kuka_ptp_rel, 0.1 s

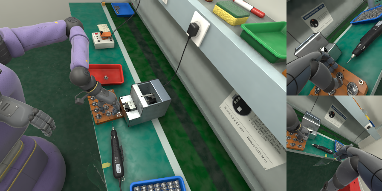R joints 136 4 -83 115 -93 99 -69, 411 49 220, 0 0 -100, 100 0 0, 83, tips 17 -11 104, 26 92 107, 7 92 107. L joints 101 63 -92 128 46 -76 86, 553 264 41, 6 -8 -100, -97 -23 -4, 29, tips 17 -18 106, 26 -63 107, 7 -63 107. Torso joints 160. Camera 698 -120 676, -2 63 -77, 97 21 15

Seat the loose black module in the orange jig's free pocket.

L: PTP_REL {A1 0.92, A2 0.16, A3 0.90, A4 0.17, A5 1.55, A6 -0.81, A7 -0.76}
L: GRIP(40.1)
